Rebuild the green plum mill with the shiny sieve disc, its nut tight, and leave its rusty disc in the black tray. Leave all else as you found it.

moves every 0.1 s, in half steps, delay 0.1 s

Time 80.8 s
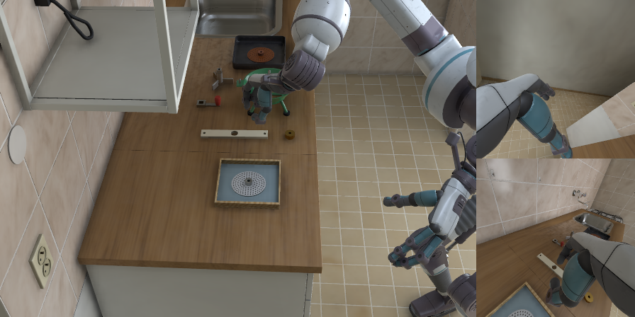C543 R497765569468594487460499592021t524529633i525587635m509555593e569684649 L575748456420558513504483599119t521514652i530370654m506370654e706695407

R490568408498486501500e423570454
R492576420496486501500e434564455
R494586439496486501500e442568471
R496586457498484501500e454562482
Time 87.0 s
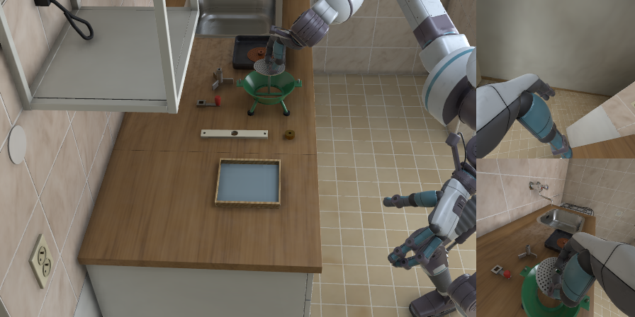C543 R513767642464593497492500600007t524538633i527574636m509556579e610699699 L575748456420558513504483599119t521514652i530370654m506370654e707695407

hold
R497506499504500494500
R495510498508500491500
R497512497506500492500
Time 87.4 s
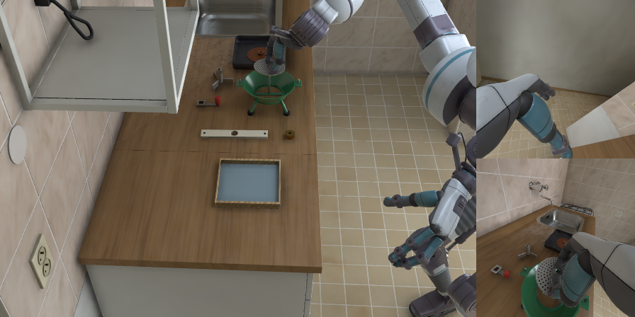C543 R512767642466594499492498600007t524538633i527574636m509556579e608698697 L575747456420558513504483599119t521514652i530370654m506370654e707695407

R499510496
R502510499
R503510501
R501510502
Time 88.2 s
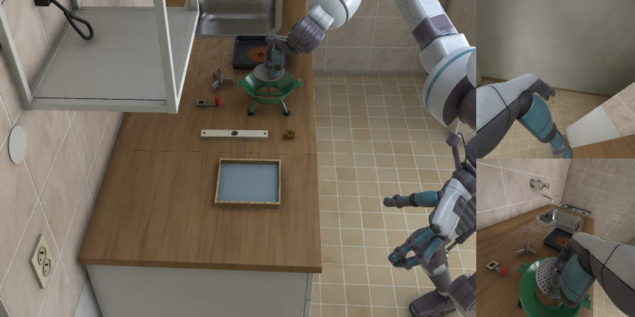C543 R512771641469595500491497600007t524538633i527574636m509556579e606698697 L575748456420558513504483599119t521514652i530370654m506370654e707695407

hold
R500510500
R500526500
R500544500t502509497
R500556500
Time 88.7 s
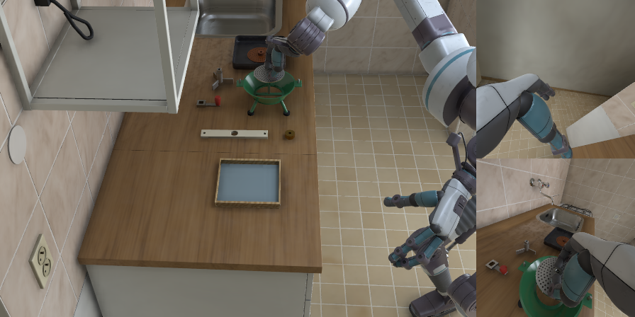C543 R512775641469595500491497600007t524538633i527574636m509556579e604700697 L575748456420558513504483599119t521514652i530370654m506370654e707695407

R500564500
R500564500
R500552500
R500538500
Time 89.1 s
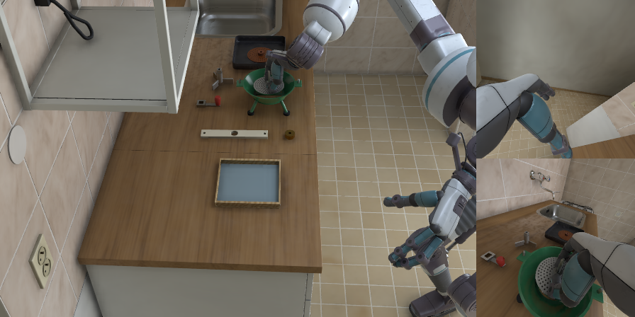C543 R512788641469595501491497600007t525538633i527574636m509556579e600705698 L575748456420558513504483599119t521514652i530370654m506370654e707695407

R500524500
R500516500
hold
hold
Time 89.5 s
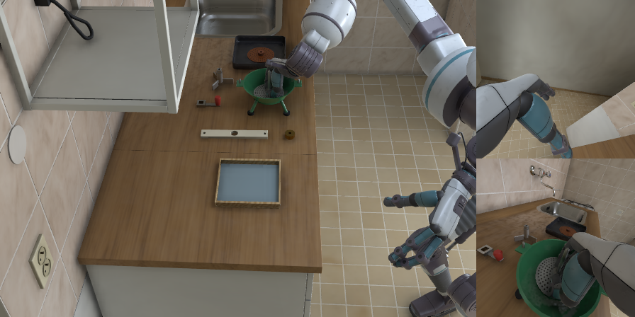C543 R512792641468595501491496600007t525538633i527574636m509556579e599706698 L575748456420558513504483599119t521514652i530370654m506370654e707695407

Rt501507498i501492496
Rt500502499i500497499
R500500500t500499500i500501500
hold
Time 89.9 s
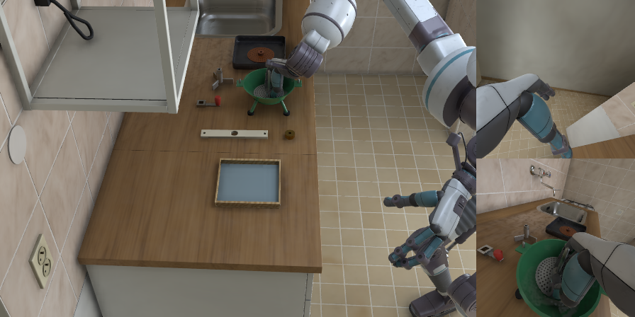C543 R512792641469595501491497600008t525537633i527574636m509556579e599706698 L575748456420558513504483599119t521514652i530370654m506370654e707695407

Rt500499500i500501500
R500498500t500499500i500501500
R500490500t500497500i500503500
R500480500t500492501i499509499m500499504
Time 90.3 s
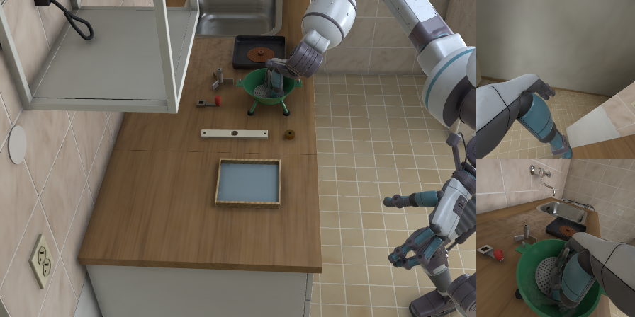C543 R512791641469595501491497600012t525534633i527578636m509556579e599706698 L575748456420558513504483599119t521514652i530370654m506370654e707695407

R500460500t500491500i499511499m500500507
R500442500t499492500i498510500m500500507
R500426500t499497500m500500507
R500420500t499500500m500499506
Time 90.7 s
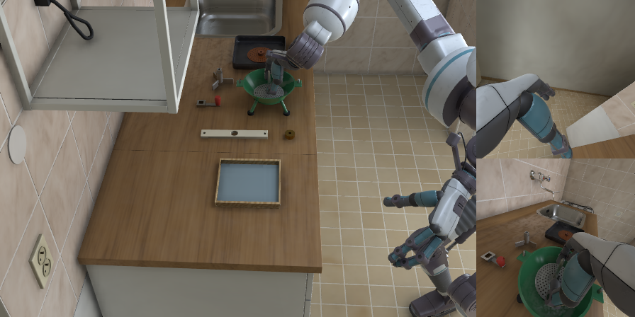C543 R512781641468595500491497600027t524525633i525589635m509555587e603701697 L575748456420558513504483599119t521514652i530370654m506370654e707695407

R500424500m500499505
R495432504t500501500
R470442519501502502500m500500502
R441454537499504503500
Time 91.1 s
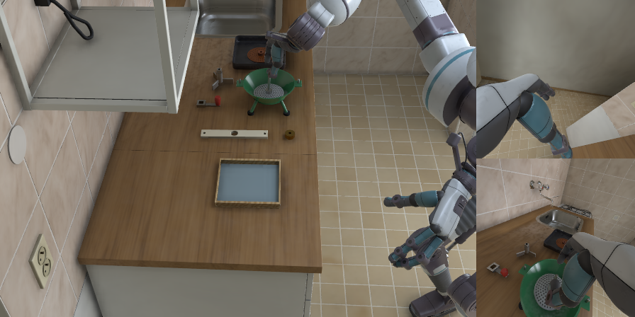C543 R510766643468595501492497600025t524526633i525590636m509554592e607696696 L575747455420558513504483598119t521514652i530370654m506370654e707695407

R414476557499504503500
R399498568499504504500
R393514570499506504500
R395526570499506504500e454530495
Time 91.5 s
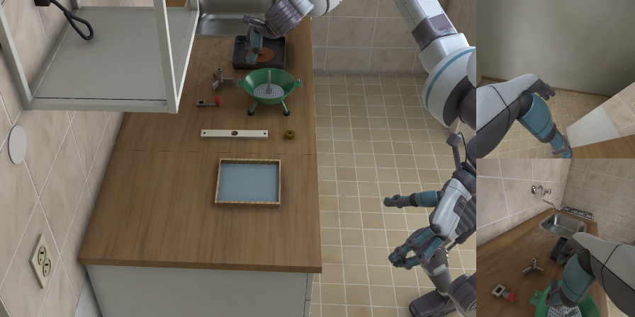C543 R491764656467594500495498600025t524526633i525590636m509554593e602698695 L575748456420558513504483599119t521514652i530370654m506370654e707695407

R402544565498506507500
R412560559
R436572543500504506500
R462572526500504506500
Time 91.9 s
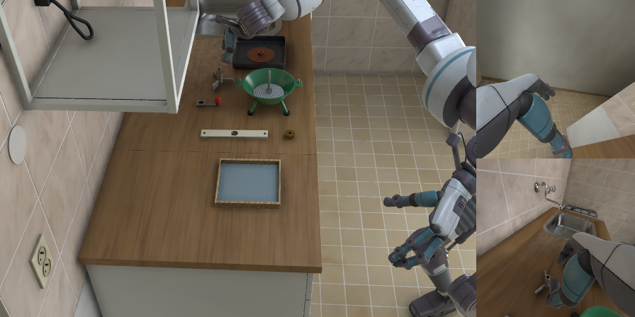C543 R473775668465594500499499600025t524526633i525590636m509554593e592705694 L575748456420558513504483599119t521514652i530370654m506370654e707695407

R482556510499504504500
R495538504499504504500
R500518500
hold
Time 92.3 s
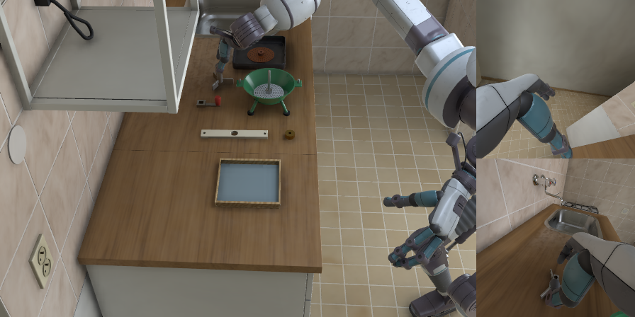C543 R471783669463593501501499600025t524526633i525590636m509554593e590709694 L575748456420558513504483599119t521514652i530370654m506370654e707695407

R500500500
R500502500
hold
hold
R500510500t500504500i500496500
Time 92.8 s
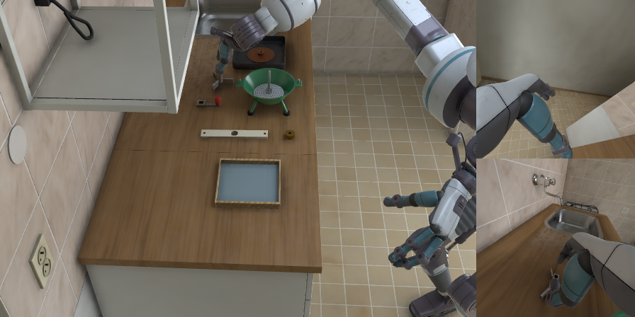C543 R471784669462593501501499600025t524526633i525590636m509554593e590709694 L575748456420558513504483599119t521514652i530370654m506370654e707695407

R500522500t500505500i501495500
R500540500i501494500
R500548500t500503500i501495500
R500544500i500495500
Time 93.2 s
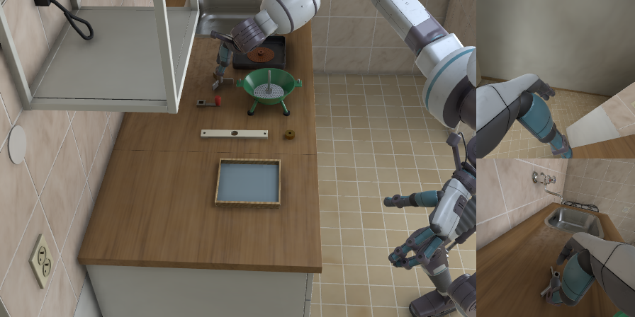C543 R471789669463593501502499600018t524531633i526584636m509554593e588711694 L575748456420558513504483599119t521514652i530370654m506370654e707695407

R499530498t500502500i500495500
R500518500t500503500i501495500
R500510500t500503500i501495500
Rt500504500i501495500
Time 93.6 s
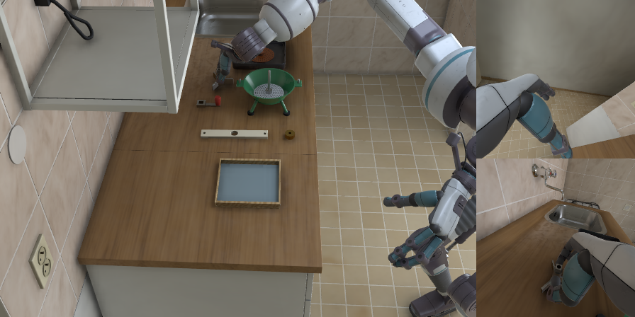C543 R471795669462593501501499600011t524534633i526577636m509554593e587713694 L575748456420558513504483599119t521514652i530370654m506370654e707695407

Rt500504500i500495500
Rt500499500i500499500
R500500500t500502498i500497498m500500499
Rt500505497i501494496m500499496
